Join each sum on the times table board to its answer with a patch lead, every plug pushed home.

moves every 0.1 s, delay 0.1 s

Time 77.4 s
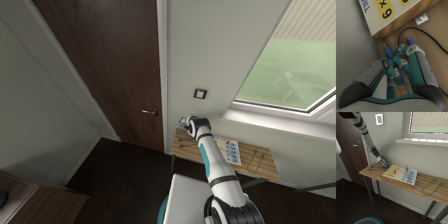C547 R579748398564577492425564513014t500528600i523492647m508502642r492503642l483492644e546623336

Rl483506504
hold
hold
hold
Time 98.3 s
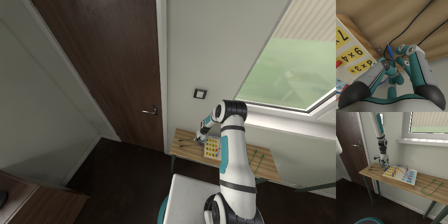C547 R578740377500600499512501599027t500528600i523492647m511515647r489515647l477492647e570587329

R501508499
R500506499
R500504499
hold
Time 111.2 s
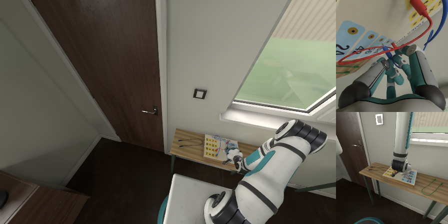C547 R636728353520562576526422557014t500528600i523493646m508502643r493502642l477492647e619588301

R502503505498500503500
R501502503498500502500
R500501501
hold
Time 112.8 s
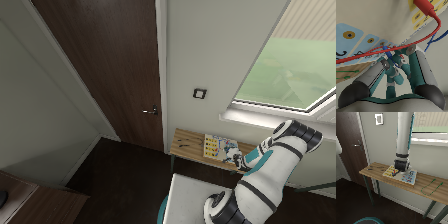C547 R637732355518564574529424559014t500528600i523493646m509502643r493503642l477492647e619590302

hold
hold
R498503498
R498505497
R498507497
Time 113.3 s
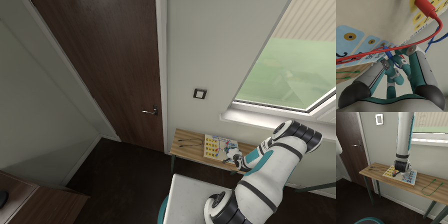C547 R637733354518564574528424559014t500528600i523493646m509503644r493503643l477492647e619591302

R499508497
R499507496
R499508496
R498508496
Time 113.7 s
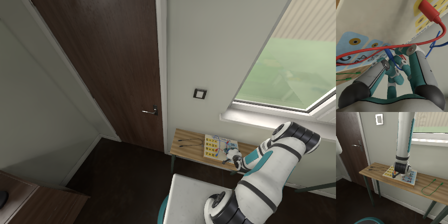C547 R637735354518564575528424558015t500528600i523493646m508506645r496506643l477492647e620593303

R498509496
R498510496
R497511496
R497510496
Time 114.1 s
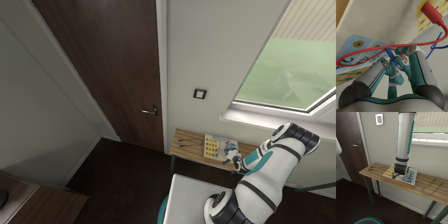C547 R637736353518563575528423558018t500528600i523493646m509510646r496509644l477492647e621594303

R497509496
hold
R498507496
R498504498
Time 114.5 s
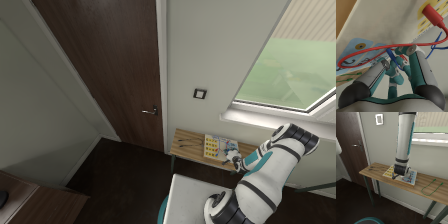C547 R637736353518563575528423558020t500528600i523493646m509511647r497511644l477492647e622595302

R498500500
R498496502
R499494503
R499495501
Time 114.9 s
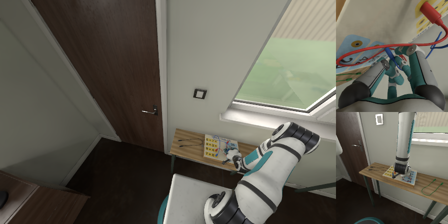C547 R637735354518564574528424559013t500528600i523493646m505507644r496505643l477492647e620593302

hold
R498498498
hold
hold
hold
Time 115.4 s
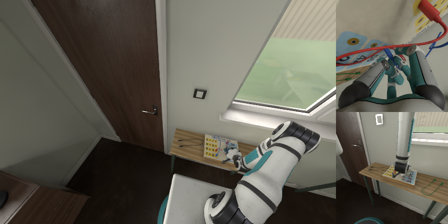C547 R637734354518565574529424559012t500528600i523493646m505506644r495503642l477492647e620592302

R499499499
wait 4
Rm498501500r503501501
Rm503506500r497508502
Rm503506500
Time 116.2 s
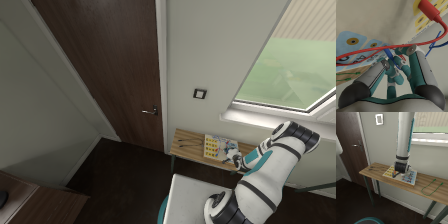C547 R637734354518565574529424559014t500528600i523493646m506508645r494505643l477492647e620592303

Rm504506500r498507500
Rm505508502r496508502
Rm505507502r494509503
hold
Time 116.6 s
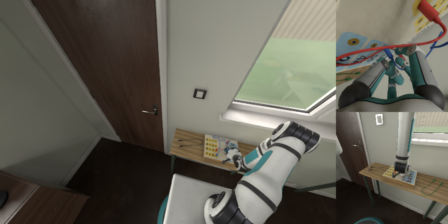C547 R637734354518565574529424559027t500528600i523493646m511516646r490514645l477492647e620592303

hold
hold
hold
hold
R498501494
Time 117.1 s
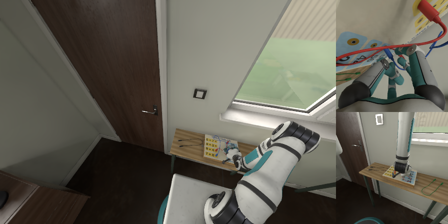C547 R637734354518565574529424559033t500528600i523493646m513518646r487518646l477492647e620592303

R496504490
R495505489
R496504491
R497503494
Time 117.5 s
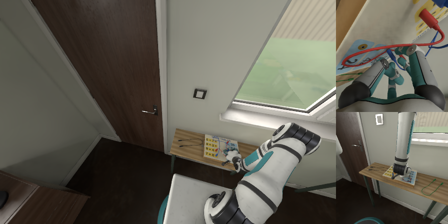C547 R635736351518565574529424559033t500528600i523493646m513518646r487518646l477492647e621594302

hold
hold
hold
Rm496494500r504494500
